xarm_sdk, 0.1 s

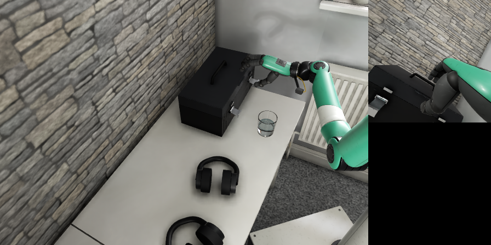R 126 -628 215, 52 -48 -70, 52 -48 71, 75, tips 21 11 153, 30 106 155, 6 106 154. Camera 590 283 1035, -11 -67 -74, -96 25 -9
arm.set_servo_cartesian([125.6, -628.0, 214.6, 134.5, 0.1, 47.2])
arm.set_gripper_position(533)
arm.move_thumb(21.4, 10.7, 153.4)
arm.move_index(29.8, 105.7, 155.0)
arm.move_middle(5.9, 105.7, 154.5)

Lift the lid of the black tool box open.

arm.set_servo_cartesian([142.1, -640.9, 200.4, 122.8, 0.2, 46.7])
arm.set_gripper_position(534)
arm.move_thumb(21.6, 10.4, 153.4)
arm.move_index(29.7, 105.8, 155.0)
arm.move_middle(5.9, 105.4, 154.5)
